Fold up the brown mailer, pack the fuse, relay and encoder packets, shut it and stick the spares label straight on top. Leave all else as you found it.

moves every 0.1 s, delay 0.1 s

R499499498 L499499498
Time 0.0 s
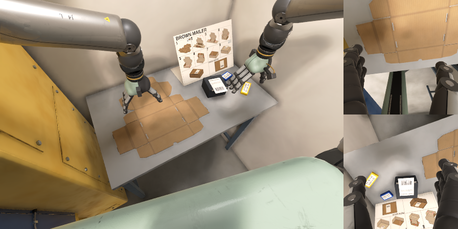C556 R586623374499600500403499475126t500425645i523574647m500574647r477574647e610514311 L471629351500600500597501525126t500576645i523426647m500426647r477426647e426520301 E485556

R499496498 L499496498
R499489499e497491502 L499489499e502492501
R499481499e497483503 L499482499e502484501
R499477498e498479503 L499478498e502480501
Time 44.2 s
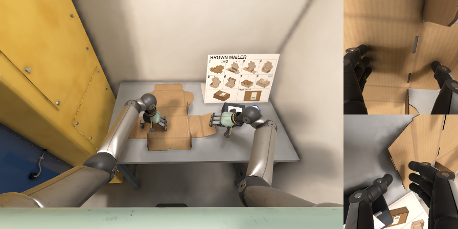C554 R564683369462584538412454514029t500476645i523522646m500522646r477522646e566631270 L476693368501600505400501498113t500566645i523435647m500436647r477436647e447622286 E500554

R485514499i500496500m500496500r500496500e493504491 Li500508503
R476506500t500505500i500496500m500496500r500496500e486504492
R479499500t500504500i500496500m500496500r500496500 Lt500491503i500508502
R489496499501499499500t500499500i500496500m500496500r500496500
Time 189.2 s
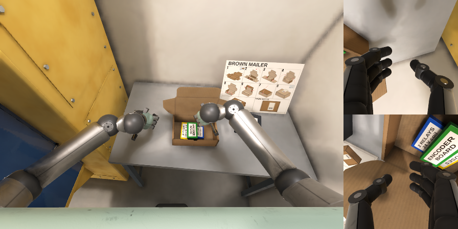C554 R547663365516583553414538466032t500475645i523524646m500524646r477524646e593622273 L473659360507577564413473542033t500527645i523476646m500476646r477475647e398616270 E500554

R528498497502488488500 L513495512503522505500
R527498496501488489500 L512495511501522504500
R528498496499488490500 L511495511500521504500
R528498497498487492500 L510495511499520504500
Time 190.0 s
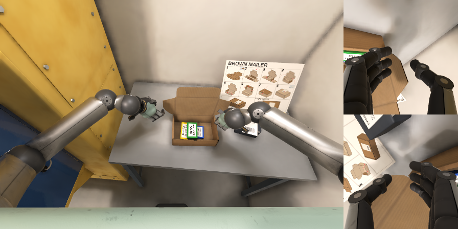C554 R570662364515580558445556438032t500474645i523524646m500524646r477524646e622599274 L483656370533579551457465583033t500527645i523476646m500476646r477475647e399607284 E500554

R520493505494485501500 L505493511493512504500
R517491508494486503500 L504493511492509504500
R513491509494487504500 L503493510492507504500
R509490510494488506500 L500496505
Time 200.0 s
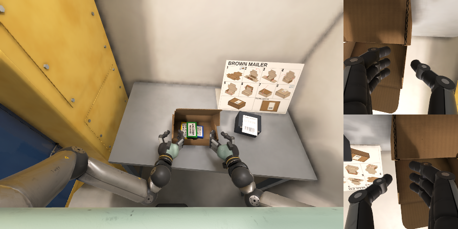C554 R559668340486532594401503484032t500475645i523524647m500524647r477524647e626609238 L504670340521533592403498523041t500529645i523472647m500471647r477471647e423619286 E500554

R497491485497498505500 L494502489495513512500e466495488
R492492492496497506500 L493505497494513513500e468485502
R489492496496496507500 L491504500493511512500
R488492499495496509500 L489503502493508511500
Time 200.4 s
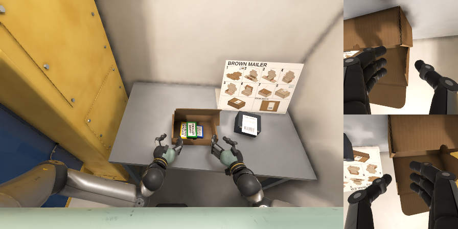C554 R557664333481535592402496481033t500474645i523524647m500524647r477524647e630603236 L501670335528542586408485537052t500536645i523466647m500466646r477466647e410618279 E500554

R487491502494496509500 L487503504493505510500
R486491504494495509500 L485501506493502509500
R484491505494494510500 L485500508494500508500
R482490507493494510500 L485499511495499507500
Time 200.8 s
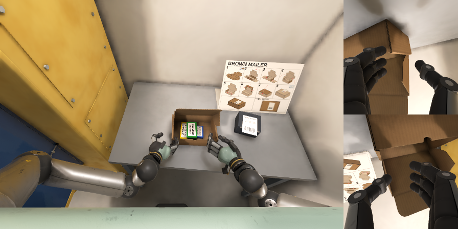C554 R551661333470539587405481475033t500474645i523524647m500524647r477524647e633599239 L496672336528555579415476547052t500536645i523466647m500466646r477466647e402611283 E500554

R481489508493495510500 L485499513496498507500
R481488508493495509500 L485499516497498506500
R481488507493495509500 L486499517498498505500
R481486507493495510500 L487500518498497505500
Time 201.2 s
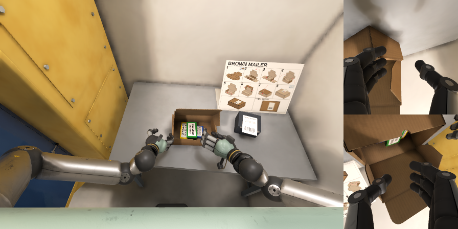C554 R543657337457542580411465471033t500474645i523524647m500524647r477524647e635595243 L489672342519562576417469547052t500536645i523466647m500466646r477466647e398607284 E500554

R480485507492495510500 L489501519498497505500
R480485507492495509500 L490502519498498505500
R480484507492495509500 L490502520498498505500
R480483506491495509500 L491502521498498504500
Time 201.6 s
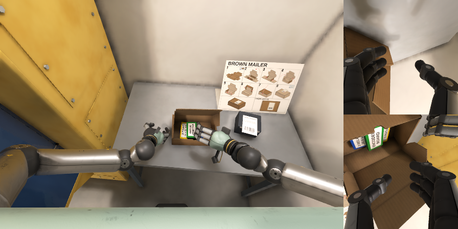C554 R535651340445544571419449470033t500474645i523524647m500524647r477524647e636594249 L484673351512566575418464544052t500536645i523466647m500466646r477466647e397606285 E500554

R480483505491496509500 L493502521497498504500
R481482505491497509500 L495502521497498503500
R483482504491497508500 L496502519497498502500
R491489502494498505500 L497501511
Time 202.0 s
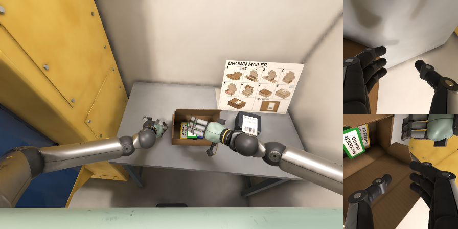C554 R526643342435545561429435473033t500474645i523524647m500524647r477524647e635593255 L481674361505569572419461543052t500536645i523466647m500466646r477466647e399608284 E500554

R497495500
L500499498
hold
hold
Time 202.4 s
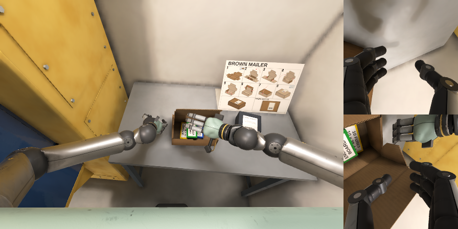C554 R524640343432545558433430475033t500474645i523524647m500524647r477524647e634593257 L480675364504570571419461543052t500536645i523466647m500466646r477466647e400609284 E500554

hold
R499500499
R499500499
R499500499
hold
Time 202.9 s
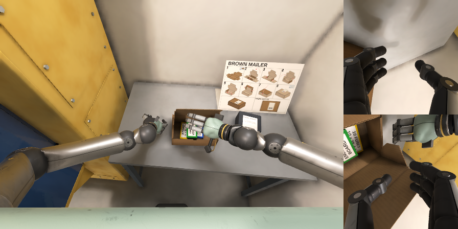C554 R523641343432545558433430475033t500474645i523524647m500524647r477524647e634593257 L480675364504570571419461543052t500536645i523466647m500466646r477466647e400609284 E500554

hold
R493491501495499503500 L500500509498499500500
R486483503491499507500 L500501518496498500500
R484480504489500508500 L501502521495497500500
R486480504488501507500 L501502521495496499500
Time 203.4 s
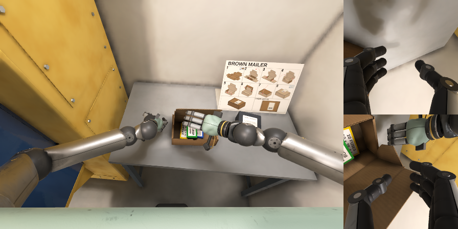C554 R520637344429545554437425480033t500474645i523524647m500524647r477524647e633593260 L481675368503572569418462543052t500536645i523466647m500466646r477466647e403611284 E500554

R488481504488502506500 L502501520494496497500
R490483504487504506500 L503500519494496496500
R492484506487506506500 L503499517493495495500
R493487507486508506500 L502499517493494494500
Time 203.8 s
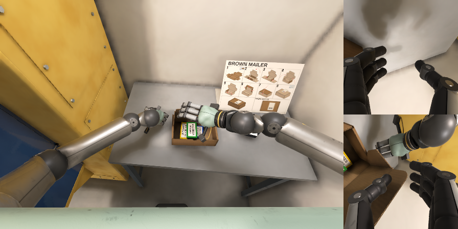C554 R515630345426548548444417497033t500474645i523524647m500524647r477524647e631593266 L482676377501578563414469541052t500536645i523466647m500466646r477466647e412615284 E500554

R494490507486509505500 L502499517492494494500
R495493507486510504500 L503499516491493493500
R497495507486511504500e492499516 L504498514491493491500
R498496506486513504500 L504497513491492490500
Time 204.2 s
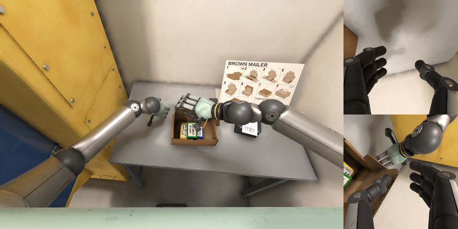C554 R513625349429552547452415522033t500474645i523524647m500524647r477524647e628594272 L483676385504585553408482535052t500536645i523466647m500466646r477466647e424618287 E500554

R500497504486513503500 L503497511490492490500
R500497504487513503500 L504497509489492489500
R501498503488514502500 L504498507489491487500
R503498502489515502500 L505498505489491486500
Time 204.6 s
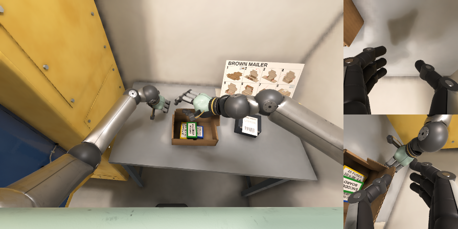C554 R513624352435559548463420548033t500474645i523524647m500524647r477524647e624593278 L485676390512591540403502525052t500536645i523466647m500466646r477466647e435617291 E500554

R504497501490515502500 L505498503488491485500
R506497499491516502500 L506499501487490484500
R507496496493517502500 L507500498487489483500
R508496493495517501500 L508501495487489482500
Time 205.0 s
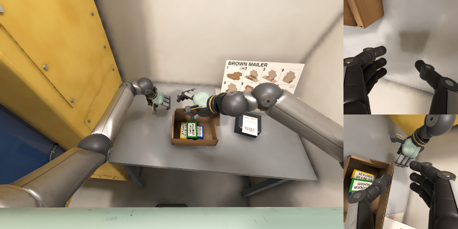C554 R516624353445565552479428567033t500474645i523524647m500524647r477524647e622593281 L488676392529592526404528508052t500536645i523466647m500466646r477466647e444612297 E500554

R509497488497518501500 L510503492486488481500
R508498485498517501500 L512506489486488482500
R504499489499511501500 L518513487491492488500
R501499496 L520520487
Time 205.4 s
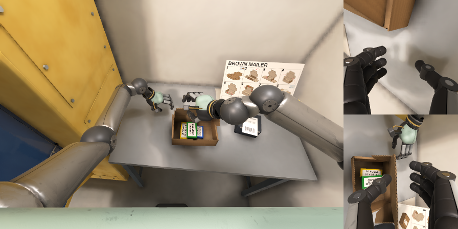C554 R520623349458567562500432573033t500474645i523524647m500524647r477524647e621593282 L493677389550585514416552483052t500536645i523466647m500466646r477466647e447607301 E500554

L517520488
L511514491
L504507495
hold
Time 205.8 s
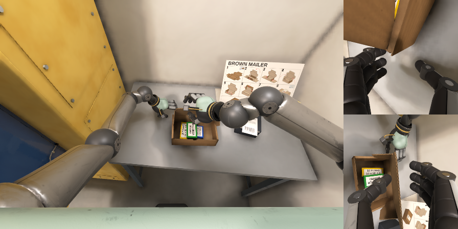C554 R521623348460567563503432573033t500474645i523524647m500524647r477524647e621594282 L501686384553584513419554479052t500536645i523466647m500466646r477466647e450609299 E500554

hold
hold
L499498498
hold
